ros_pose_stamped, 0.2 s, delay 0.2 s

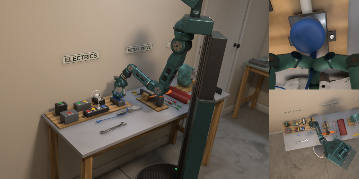R 440 -193 875, 1 0 -100, -100 -9 -1, 2, tips 0 -10 137, 5 3 134, -10 6 138. Base. Camera 355 1662 1773, -1 -91 -41, -100 -3 9
pose: {position: {x: 0.4398, y: -0.1932, z: 0.8748}, orientation: {x: -0.737, y: 0.676, z: -0.006, w: 0.004}}
gripper: {position: 0.0017}
thumb: {thumb_x: 0.0000, thumb_y: -0.0097, thumb_z: 0.1373}
index: {index_x: 0.0052, index_y: 0.0030, index_z: 0.1338}
middle: {middle_x: -0.0101, middle_y: 0.0058, middle_z: 0.1380}
base: {forward: 0.0000, left: 0.0000, turn_left: 0.000}

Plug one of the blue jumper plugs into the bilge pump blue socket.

pose: {position: {x: 0.4387, y: -0.1938, z: 0.8628}, orientation: {x: -0.737, y: 0.676, z: -0.003, w: 0.000}}
gripper: {position: 0.0000}
thumb: {thumb_x: 0.0000, thumb_y: 0.0022, thumb_z: 0.1286}
index: {index_x: -0.0043, index_y: -0.0025, index_z: 0.1259}
middle: {middle_x: 0.0066, middle_y: -0.0043, middle_z: 0.1243}
base: {forward: 0.0002, left: 0.0000, turn_left: 0.000}
